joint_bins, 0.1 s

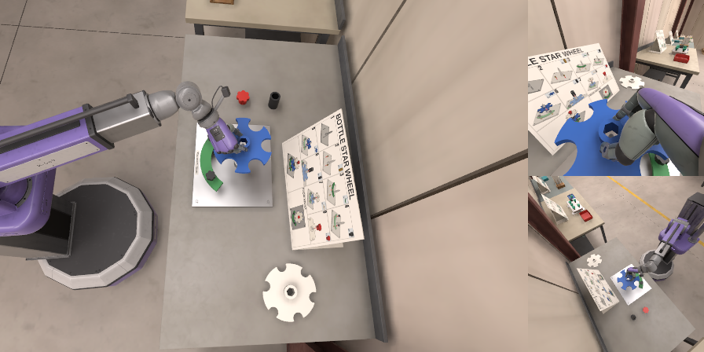R joints -16 99 122 -40 -71 109, 773 87 203, 56 15 -82, 23 -97 -1, 21, tips 15 14 123, 15 66 123, 7 33 70, -8 28 65, -17 31 57. Torso joints 587. Base. Camera 702 -308 1054, 14 31 -94, 99 -9 12

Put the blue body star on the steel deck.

128 126 128 127 130 130 15 128 128 128 128 128 128 128 128 128 128 128 128 128 128 128 128 128 128 128
